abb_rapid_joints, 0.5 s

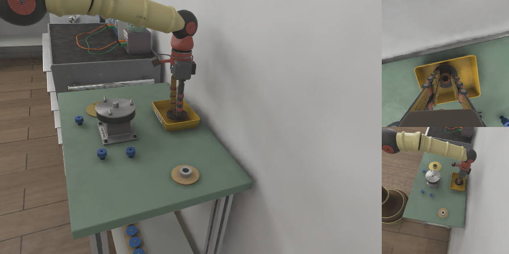R joints -22 92 -3 17 0 74 20, 832 324 39, -1 0 -100, 4 -100 0, 30. Torso joints 411. Camera 662 -508 507, 22 81 -54, 97 -21 9
MoveAbsJ [-21.9,91.8,-2.9,16.9,0.2,74.0,19.8], vmax, fine, tool0;
g_MoveTo 29.9;
Set_torso [410.6];

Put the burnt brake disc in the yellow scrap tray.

MoveAbsJ [-21.8,92.6,-5.4,19.5,0.2,73.0,19.8], vmax, fine, tool0;
g_MoveTo 0.0;
Set_torso [406.7];
